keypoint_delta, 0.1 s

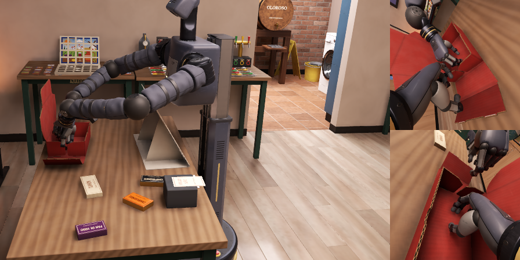R -539 774 1802, -1 100 0, -13 0 -99, 30, tips 12 24 123, 23 68 124, 6 70 125, -10 40 63, -21 39 57. L -522 707 1652, -26 96 -8, 24 -2 -97, 29, tips 15 -16 107, 16 -78 108, 6 -44 75, -10 -40 66, -21 -39 60. Base. Camera 790, 2 35 94, 100 -5 0

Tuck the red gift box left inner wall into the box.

R502513502503500504502500495t503500501i501504501m501502501r500500500l500500500 L506509456490503532495493524t501500500i500500500m500501500r500500501l500500501 B500500500
